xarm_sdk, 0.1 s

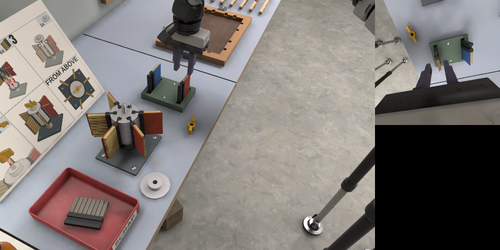R 719 145 132, 2 1 -100, 99 13 3, 30. Camera 373 729 654, 32 -59 -74, -85 -52 4
arm.set_servo_cartesian([718.8, 144.6, 132.4, 178.5, -0.5, 97.3])
arm.set_gripper_position(233)

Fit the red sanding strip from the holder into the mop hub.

arm.set_servo_cartesian([719.4, 131.8, 119.4, 180.2, 0.1, 96.8])
